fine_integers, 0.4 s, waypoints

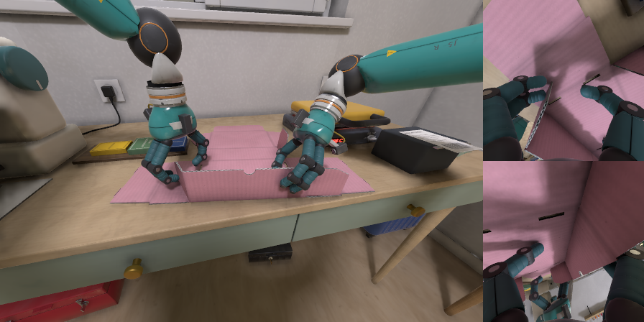R 453 -79 788, -37 54 -76, -93 -16 34, 61, tips 0 -38 140, 12 39 141, -12 40 141. L 486 126 781, 1 -1 -100, 82 -57 1, 47, tips 0 32 129, 12 -31 131, -12 -32 131. Base. Head 0 31. Camera 192 1 988, 85 0 -52, 0 -100 0
45276,-7927,78783,-20511,19295,10252,6075,0,-3840,13974,1151,3867,14115,-1152,4022,14104,48558,12572,78069,27772,14517,45,4681,0,3231,12946,1152,-3084,13090,-1152,-3236,13099,0,0,0,15,5482

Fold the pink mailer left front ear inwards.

44568,-8315,77403,-20610,19726,10592,6305,0,-4098,14179,1151,3818,14109,-1152,3886,14084,49064,7971,77999,29708,9910,144,4570,0,3237,12938,1151,-3110,13099,-1152,-2936,12999,3,7,0,22,5480
